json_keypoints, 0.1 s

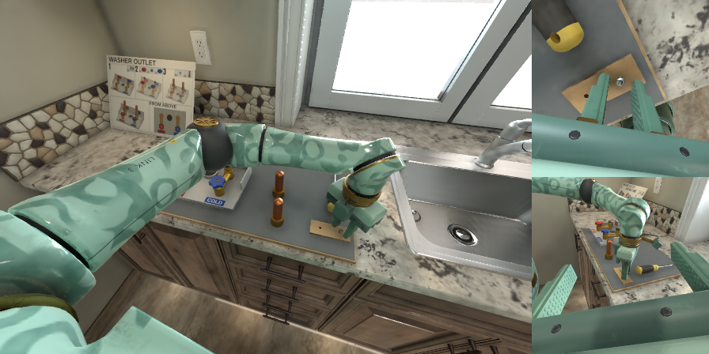R 340 -294 266, 30 95 -7, 91 -27 31, 110. L 458 -43 42, 0 0 -100, -59 -81 0, 26. Base. Camera 140 31 471, 67 27 -69, 38 -93 0
{"right": {"points": [304.1, -407.7, 274.0, 280.7, -276.3, 245.7, 399.5, -310.8, 285.6]}, "left": {"points": [457.7, -42.9, 162.5, 444.4, -62.1, 42.5, 471.4, -24.8, 42.4]}, "base": [0.0, 0.0, 0.000]}

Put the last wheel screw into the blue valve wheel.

{"right": {"points": [303.9, -407.7, 274.1, 280.5, -276.2, 245.7, 399.2, -310.7, 285.8]}, "left": {"points": [458.2, -43.1, 156.0, 444.8, -62.2, 36.1, 471.9, -25.0, 36.0]}}
